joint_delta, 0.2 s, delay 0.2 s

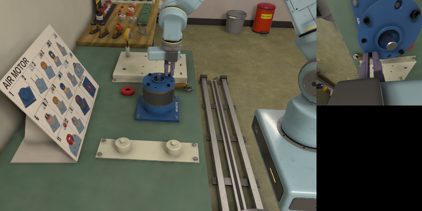R joints 60 39 41 115 -52 47 -102, 456 -225 112, 0 0 -100, 99 11 0, 7. Torso joints 585. Base. Camera 463 624 574, 3 -81 -58, -100 -5 2

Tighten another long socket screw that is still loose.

R413466383501625454939493 B500500500
